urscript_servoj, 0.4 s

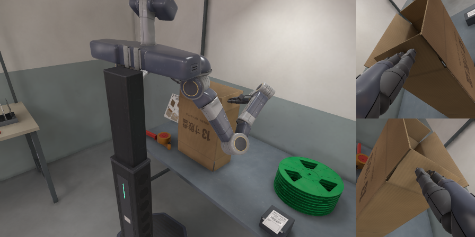R joints 77 43 -55 101 82 -92 -49, 434 -285 461, 11 16 -98, 55 81 20, 30, tips 55 104 74, 27 144 97, 2 154 102, -18 145 97, -40 122 86. L joints 48 52 -46 78 84 -94 -60, 517 215 463, 5 -19 -98, -26 95 -20, 30, tips 55 -104 74, 26 -144 97, 4 -153 102, -18 -145 97, -40 -123 85. Torso joints 780. Base. Camera -656 -675 996, 71 53 -46, 61 -80 2
servoj([1.3402, 0.7576, -0.9657, 1.7565, 1.4372, -1.6078, -0.8537]) # right
rq_move(176) # right
set_thumb([0.055, 0.104, 0.074]) # right
set_index([0.027, 0.144, 0.097]) # right
set_middle([0.002, 0.154, 0.102]) # right
set_ring([-0.018, 0.145, 0.097]) # right
set_little([-0.040, 0.122, 0.086]) # right
servoj([0.8335, 0.9154, -0.7990, 1.3620, 1.4663, -1.6363, -1.0550]) # left
rq_move(176) # left
set_thumb([0.055, -0.104, 0.074]) # left
set_index([0.026, -0.144, 0.097]) # left
set_middle([0.004, -0.153, 0.102]) # left
set_ring([-0.018, -0.145, 0.097]) # left
set_little([-0.040, -0.123, 0.085]) # left
set_torso([0.780])
set_base([0.000, 0.000, 0.0000])

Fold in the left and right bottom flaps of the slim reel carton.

servoj([1.1609, 0.8857, -1.0611, 1.7574, 1.3352, -1.6058, -0.7001]) # right
set_thumb([0.056, 0.104, 0.074]) # right
set_index([0.027, 0.143, 0.097]) # right
set_middle([0.005, 0.153, 0.102]) # right
set_little([-0.040, 0.123, 0.084]) # right
servoj([0.7009, 1.0040, -0.9048, 1.3741, 1.3579, -1.6431, -0.9427]) # left
rq_move(177) # left
set_thumb([0.056, -0.104, 0.074]) # left
set_index([0.026, -0.143, 0.097]) # left
set_middle([0.005, -0.153, 0.103]) # left
set_ring([-0.017, -0.145, 0.098]) # left
set_little([-0.039, -0.122, 0.086]) # left
set_torso([0.779])
set_base([0.000, 0.000, -0.0003])
